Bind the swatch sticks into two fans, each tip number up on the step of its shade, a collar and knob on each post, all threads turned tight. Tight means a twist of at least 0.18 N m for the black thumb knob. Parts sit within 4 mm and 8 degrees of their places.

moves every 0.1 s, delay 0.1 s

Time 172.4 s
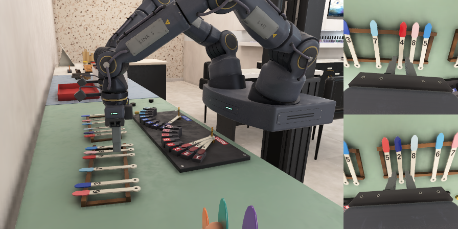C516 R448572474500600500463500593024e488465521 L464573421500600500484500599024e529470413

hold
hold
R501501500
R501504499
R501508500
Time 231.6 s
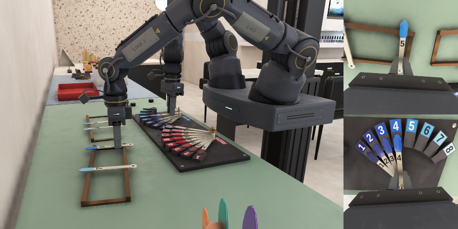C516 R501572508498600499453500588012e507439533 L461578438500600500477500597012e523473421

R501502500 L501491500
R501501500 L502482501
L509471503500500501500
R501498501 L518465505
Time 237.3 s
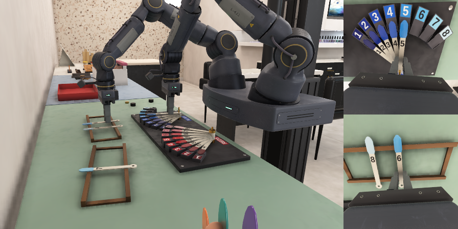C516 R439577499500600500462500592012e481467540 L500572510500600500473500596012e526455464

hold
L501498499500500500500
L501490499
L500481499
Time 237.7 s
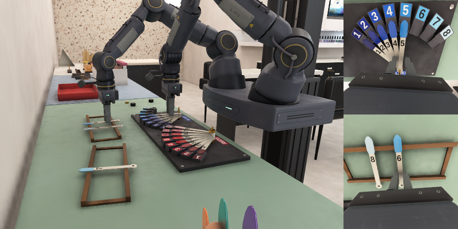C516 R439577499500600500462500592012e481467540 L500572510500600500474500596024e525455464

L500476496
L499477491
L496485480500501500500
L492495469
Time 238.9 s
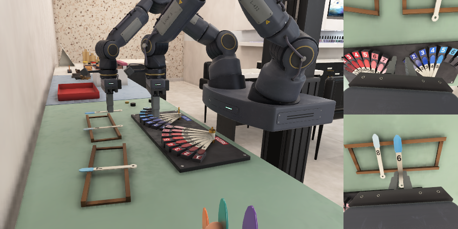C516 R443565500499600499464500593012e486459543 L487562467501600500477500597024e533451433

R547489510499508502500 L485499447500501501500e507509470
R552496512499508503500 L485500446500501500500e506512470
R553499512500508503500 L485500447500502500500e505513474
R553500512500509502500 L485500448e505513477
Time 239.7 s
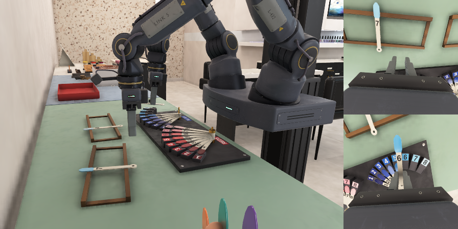C516 R485561509490599498488500599012e509436544 L473563422501600500481500598024e538460411

R537503509501506502500 L488515456
R526504507500504501500 L490522466500501500500
R514504504 L494520480499501500500
R505503502500501500500 L497513490
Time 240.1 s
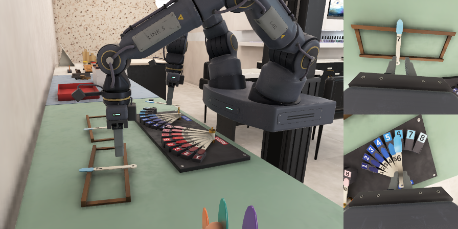C516 R499563512487599499495500600012e519431537 L468570404501600501482499598024e536470405

R502501501 L499506497
R501500501
hold
hold
hold
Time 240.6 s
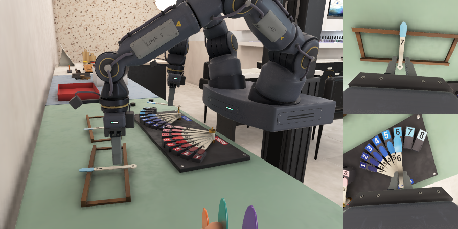C516 R500563512487599499496500600012e520431535 L468573403500600500483500598024e535473404

hold
R500500501
hold
R501500501 L500499501
R501500501
hold
L501499501
L502501501
L502504501
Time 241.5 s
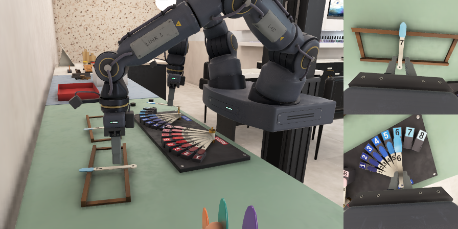C516 R500563512487599499496500600012e519431535 L467572403500600500483500598024e535473404

R501501501 L502508500500499500500
R500503501 L501511500
R500504500 L501510501
R501504500 L501506501500500500476
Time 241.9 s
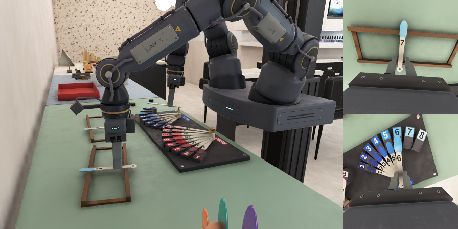C516 R499564513487599499496500600012e519431534 L468577403500600500482500598024e534474404

R502503501
R502502501
L500499501
R502501501
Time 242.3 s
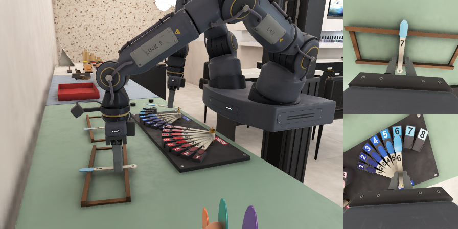C516 R500566512487599499496500600012e519432531 L468578403500600500482500598021e533475404

hold
hold
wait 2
R501502501
R501504501
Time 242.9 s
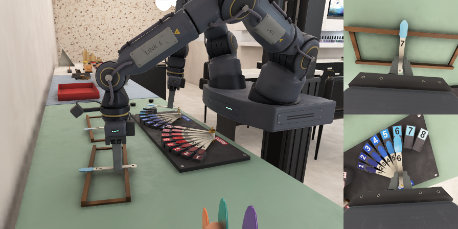C516 R500566512487599499496500600012e519432530 L468578403500600500482500598012e533475404

R501506501
R501507501500500498500 L501498500
R501507501500500495500 L501491500
R501507501500500492500 L501482502
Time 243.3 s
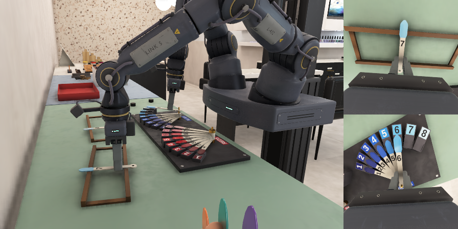C516 R500568512488599499496500600012e517434528 L468578403500600500482500598012e533475404

R501506501500500492500 L502471508500501501500
R500505501500500494512e477511519 L505465515
R501503500500500497500e486507510 L508469525500502500500e509477506
R501502500e494504503 L511478536500504501500e507479508
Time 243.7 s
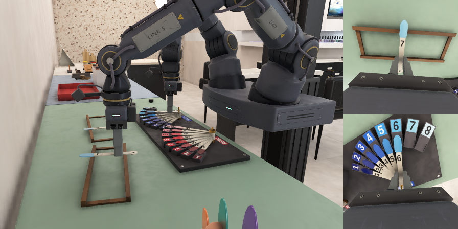C516 R500571513499600500496500600012e507438537 L469567406499600500483500598012e537468405

Re499502500 L513490544500505501500e504482512
R500498501 L515496548500504501500e501484514
R500490501 L515499551500504502500e498486516
R500482501 L515500551500505502500e497487517
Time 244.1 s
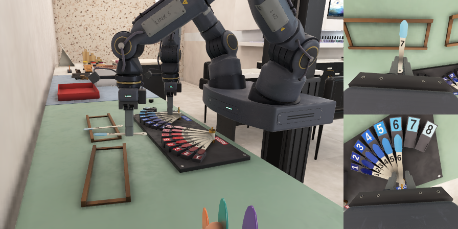C516 R500571513500600500496500600024e506438539 L474561426497600500489500599012e539457412

R499479503 L515499550500505502500e495489519
R496480507500499500500 L515500551500505501500e494491520
R490487515500498500500 L515499552500505501500
R484495524500496500514 L515499551500505502500
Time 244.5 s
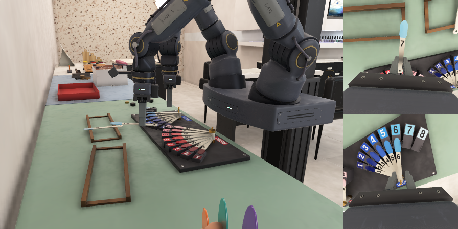C516 R499563514500600500496500600024e510435547 L480562445495600500496500600012e537454418

R478499533500495500500 L515499551500505502500
R474500538500495500500 L515500550500504501500
R471500541500494500500 L515500551501505501500
R471500541500494500500 L515499550501505502500
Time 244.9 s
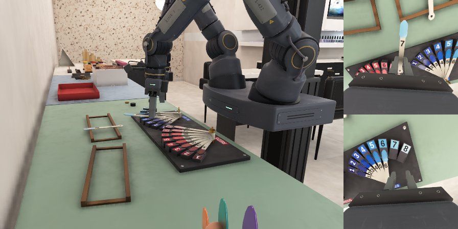C516 R488562529500600499488501599038e510436562 L487562469493600500503501600012e534450433

R471499541501494500500 L516499551501505502500
R472499541501494500500 L516499550500505502500e493499530
R472499540500493501500 L515500550500505502500
R472499540500493501500 L515500550501504502500
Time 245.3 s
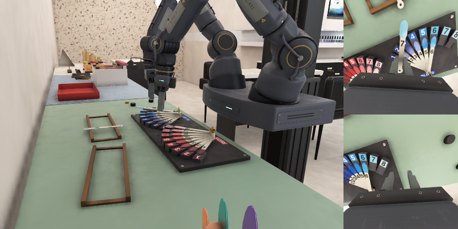C516 R477562544501600500480500598038e510438570 L492562488490600501510500599012e532448443

R471499541500494500500 L514499548501504501500
R472500541501494500500 L513500543501504501500
R472504540501494501500 L511502533500504501500
R473508539500494501500 L508503524
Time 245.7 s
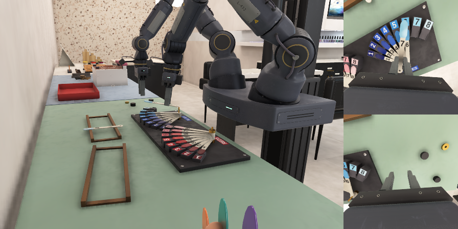C516 R463563564500600500470500595038e508443580 L498562510488599502517500599012e530449460

R477516533500495500500 L505504513501501501500
R482522526500496500500 L502503504
R489519516501497501500
R495513508
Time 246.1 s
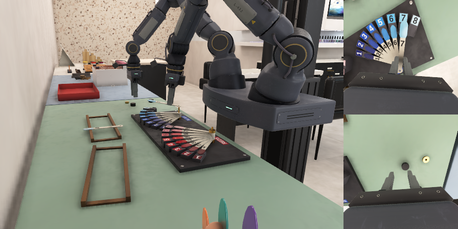C516 R454569576501600499464501593038e503450585 L500563515487599503518500598012e530450463

R499505502
R500501500500500500500
hold
hold
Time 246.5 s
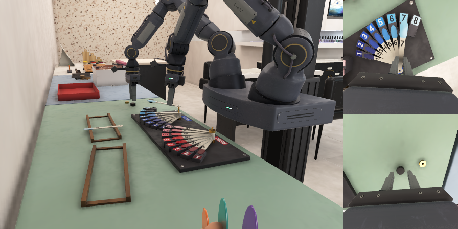C516 R452573579500600500463500593038e501453585 L500564515487599503518500598012e530450463

hold
hold
R502498499 L502500499
hold
hold
R501499499 L501499499
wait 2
R501502499 L501500499
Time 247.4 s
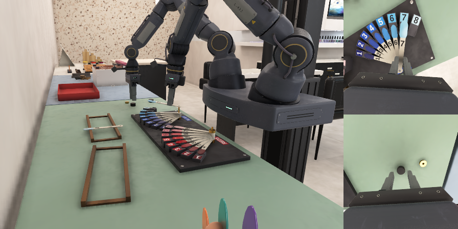C516 R452573578500600500463500593038e501452585 L500564515487599503518500598012e530450462

R501506499
R501512500 L501501499
R501515500 L501502499
R501513500 L502503499
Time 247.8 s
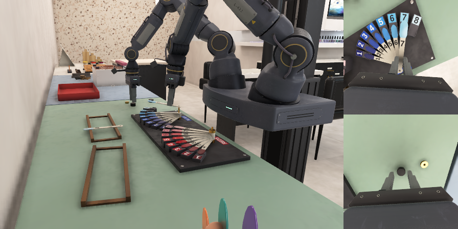C516 R452576578500600500463500593038e499454585 L500564515487599503518500598012e529450463

R501509499500500500462 L502503499
R501503500 L502503499
L502503499
R501499500
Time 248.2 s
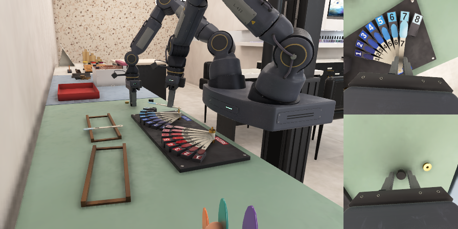C516 R452580578501600500463500593038e497457586 L500565515487599503518500598012e529450463

hold
hold
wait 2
L502502499
L502504499
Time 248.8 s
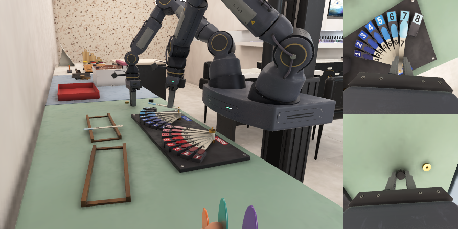C516 R452580579500600500463500593024e497457586 L500566515487599503518500598012e529451464

L502505499499500499500
L502505499499501498500
L502506500499501495500
L501506499499500492500
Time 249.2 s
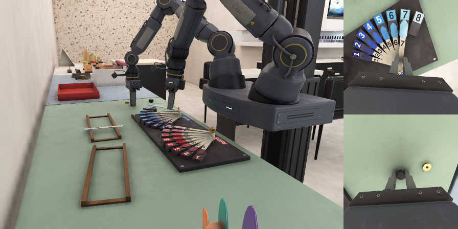C516 R452580579500600500463500593024e497457586 L500568515488599502519500598012e528452464

L501506499498500492500
L501504499499500493512
L501502500
R501498499 L501502499
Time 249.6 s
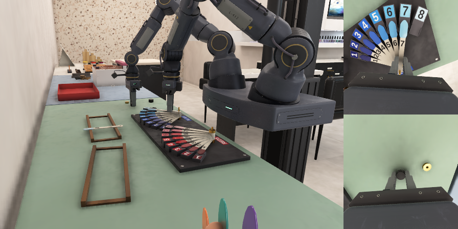C516 R452580578500600500463500593024e497457586 L500570515499600500519500598012e523458462

R501492499
R502483499 L501498500
R505473494 L501490500
R509466487 L501482499e504493493
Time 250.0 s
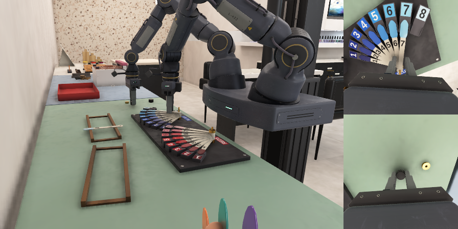C516 R453576578500600500463500593024e500453585 L500571515500600500519500598024e523458462

R515465476 L502472496500499500500e508487488
R521470468e520477490 L503466490500497500500e513482484
R526481461 L505470480500493500500e516481480
R529491457 L508481468500489500514e516482476
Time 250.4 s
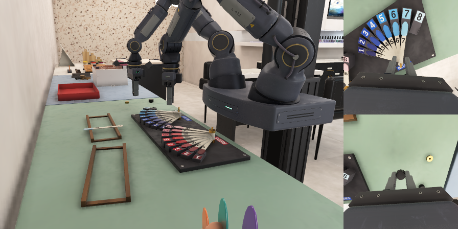C516 R459563567500600500463500593024e508443580 L501559512500600500516500599024e529450455

R530497455 L510491457500486500500e517483472
R529499455 L511497449500483500500e519485469
R530499454 L512500445500481500500e521486468
R530499455 L512500445500481500500e522487470
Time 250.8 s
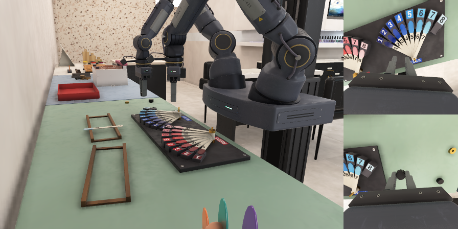C516 R471562548500600500463500593024e510439572 L504555493500600500494500600036e537443442

R530499455 L513500445499482500500e523488471
R530500455 L513500444499482500500
R529499455 L512499445500482500500
R530499455 L512499445500482500500
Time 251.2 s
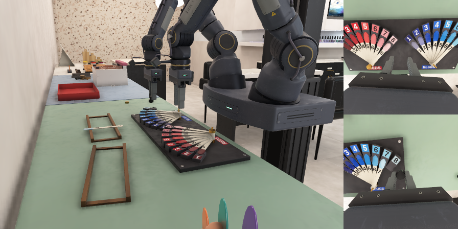C516 R482561531500600500463500593024e509437564 L509556472500600500470500595038e545440433

R530499454 L513499444500481500500
R530500455 L513500445500482500500
R530500455 L512500445499481500500
R530500455 L512500445499481499500
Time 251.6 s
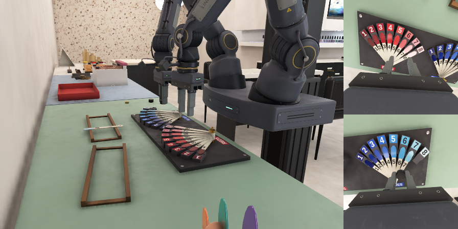C516 R496562510500600500463500593024e508436546 L514556446500600501443499582038e559436421

R529499455e502503465 L512499446500482500500
R529499455e503504464 L512499445500482500500
R529499457e505505464 L512499446499482500500
R530500456e508505462 L512499445499481500500
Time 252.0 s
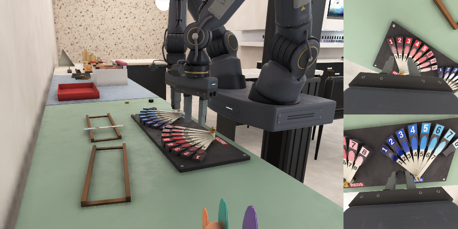C516 R508561491500600500463500593024e510437531 L519555423500600501423500563038e568436414

R529500456e510507463 L511499446500482500500
R529499455e511508464 L511499448500483500500
R529499456e511509466 L510499456499485500500
R529499457e512510467 L508499466499488500500
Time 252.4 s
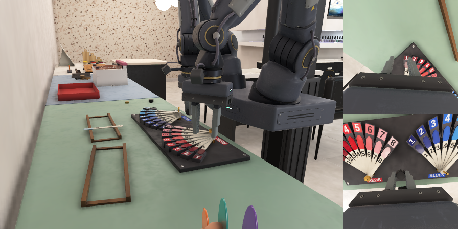C516 R519561474500600500463500593024e513439519 L523555402500600501410500544038e573437410

R528500458e513511468 L505499478499492500500
R525501462e513512472 L503500490500496500500
R520502471e510511477 L501499497
R514503480e507509483
